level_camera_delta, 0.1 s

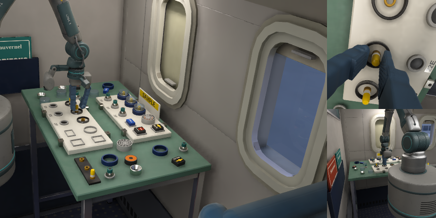R -307 708 1513, -4 100 -2, -90 -4 -44, 21. Base. Camera 755, 4 41 91, 100 -9 0

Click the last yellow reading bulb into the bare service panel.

R500495500 B500500500
